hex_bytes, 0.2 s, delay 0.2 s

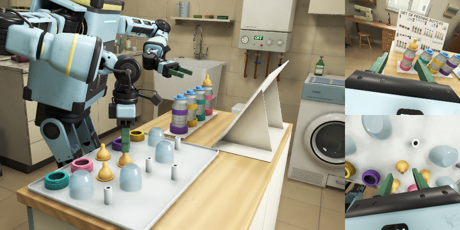R -116 347 799, -1 100 -1, 15 -1 -99, 53. L 72 255 1417, 84 18 -51, -52 1 -85, 74. Base. Camera 416, 1 31 95, 100 -5 0

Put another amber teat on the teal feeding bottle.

8008018BB80080080085380080080080080080053C800800800
